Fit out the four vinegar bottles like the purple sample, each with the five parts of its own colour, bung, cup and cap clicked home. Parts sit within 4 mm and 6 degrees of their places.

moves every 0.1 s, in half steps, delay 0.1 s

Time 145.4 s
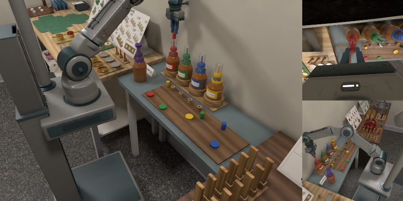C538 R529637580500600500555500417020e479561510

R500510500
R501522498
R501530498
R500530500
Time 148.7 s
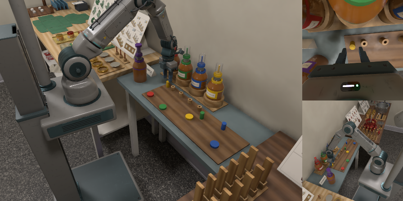C538 R519692542500600500555500417039e487563499

R500500500
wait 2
R502512501
R504522502
R504524502
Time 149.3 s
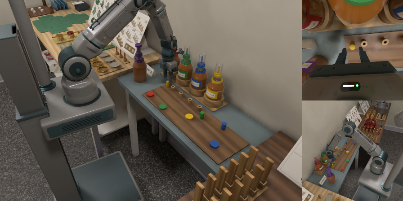C538 R519694542500600500555500417039e488564500

R502520501
hold
R500504500
hold
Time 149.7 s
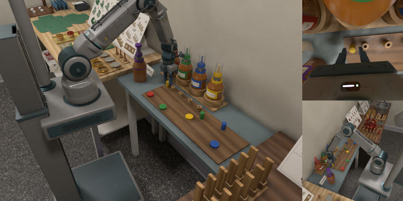C538 R519697543500600500555500417039e489566501

R500500500500500500461
hold
hold
hold
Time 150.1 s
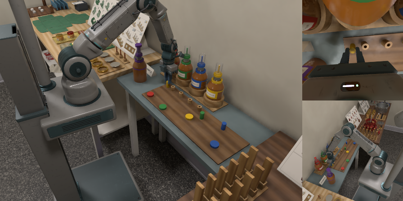C538 R519697543500600500555500417020e489566501

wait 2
R500476500
R504450497
R514426489
R527414482
